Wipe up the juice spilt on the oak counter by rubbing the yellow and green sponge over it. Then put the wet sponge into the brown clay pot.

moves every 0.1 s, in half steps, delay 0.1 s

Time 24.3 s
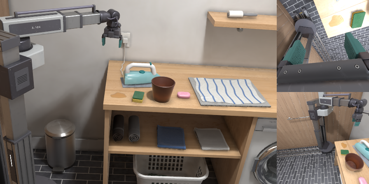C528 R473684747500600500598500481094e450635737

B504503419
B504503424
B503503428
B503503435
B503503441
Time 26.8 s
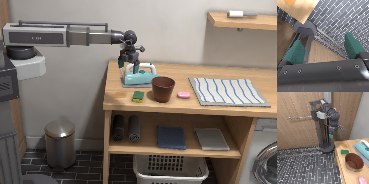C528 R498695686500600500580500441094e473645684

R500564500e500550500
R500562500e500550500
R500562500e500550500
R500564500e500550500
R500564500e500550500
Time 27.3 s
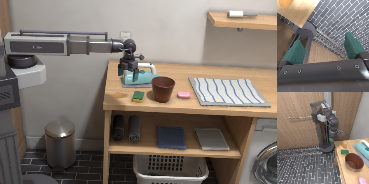C528 R498708686500600500580500441094e473658684

R500564500e500550500
R500564500e500550500
R500564500e500550500
R500562500e500550500
R500564500e500550500
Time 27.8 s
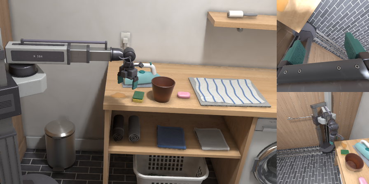C528 R498721686500600500580500441094e473673684

R500562500e500550500
R500564500e500550500
R500564500e500550500
R500562500e500550500
R500562500e500550500
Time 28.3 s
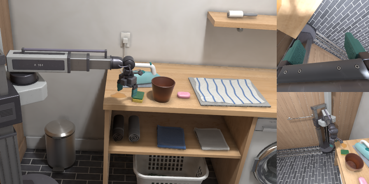C528 R498733686500600500580500441094e473683684

R500562500e500550500
R500556500e500550500
R500546500e500546500
R500534500e500534500
R500518500e500518500
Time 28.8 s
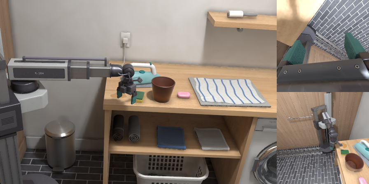C528 R498745686500600500580500441094e473695684

hold
hold
hold
R516500524500490500492
R530500551500478500500
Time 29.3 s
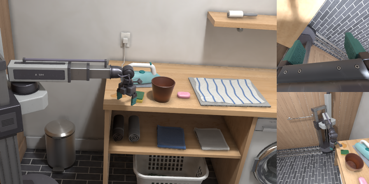C528 R498746686500600500581500441094e473697684

R548500580500466500500
R555500597500460500500
R561500605500456500500
R559500605500456500500
R550500587502464501500
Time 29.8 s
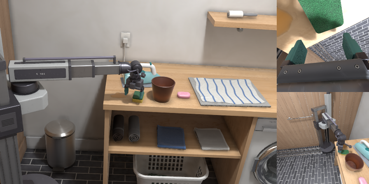C528 R511746707500600499595500468086e485697700

R537500564503474499500
R520500536503484499500
hold
hold
hold
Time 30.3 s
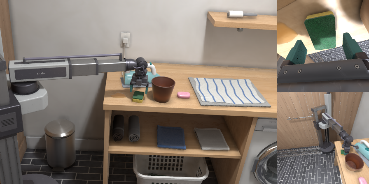C528 R517746719500600500599500484086e493697711

R500504500
R500518500e500518500
R500536500e500534500
R500550500e500546500
R500552500e500550500
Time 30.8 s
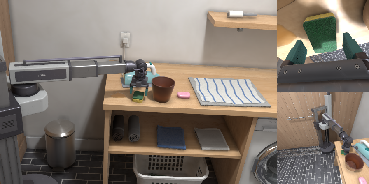C528 R517750719500600500599500484086e493700711

R500540500e500540500
R500522500e500522500
hold
hold
hold
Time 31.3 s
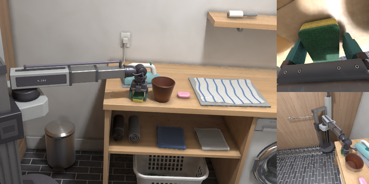C528 R517757719500600500599500484086e493708711

hold
R500500500500500500460
hold
hold
hold
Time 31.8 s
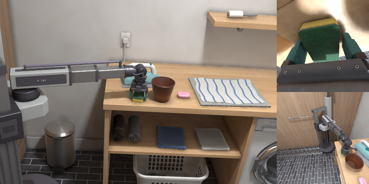C528 R517757719500600500599500484076e493708711

hold
hold
hold
hold
hold
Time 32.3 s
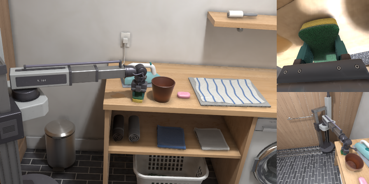C528 R517757719500600500599500484048e493708711

hold
R500502500
R500504500
R500506500
hold
